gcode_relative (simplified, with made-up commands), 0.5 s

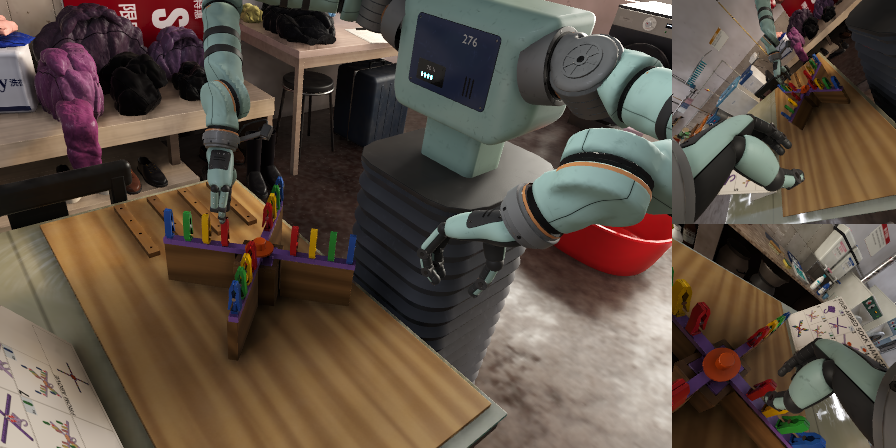R 470 -131 189, 0 0 -100, 64 77 0, 15, tips 13 20 105, 13 59 106, 6 37 62. L 417 337 341, 0 -1 -100, -34 94 -1, 31, tips 12 -18 104, 18 -61 105, 4 -62 105. Base. Camera 831 577 703, -56 -62 -55, -78 62 9

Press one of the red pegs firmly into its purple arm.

T1 G91 G1 X-0.4 Y-0.8 Z-22.6 A0.0 B0.1 C-0.5 S5.6
T1 M100 (thumb) -0.2 6.3 0.0
T1 M100 (index) 0.0 -5.9 0.0
